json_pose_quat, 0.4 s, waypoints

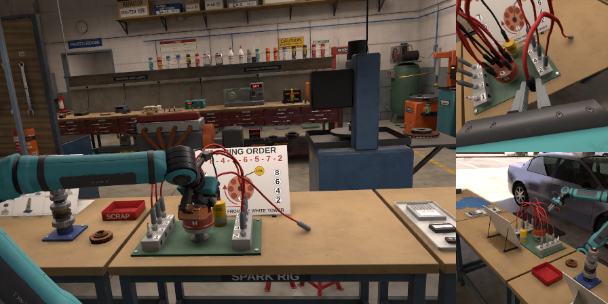R 371 -204 221, 72 2 -69, 3 -100 1, 16. Base. Camera -539 -661 598, 90 38 -22, 37 -92 -7
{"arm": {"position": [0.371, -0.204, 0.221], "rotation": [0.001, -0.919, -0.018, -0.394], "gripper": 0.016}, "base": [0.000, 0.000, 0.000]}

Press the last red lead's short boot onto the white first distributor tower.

{"arm": {"position": [0.436, -0.104, 0.191], "rotation": [0.003, -0.885, -0.012, -0.465], "gripper": 0.000}}
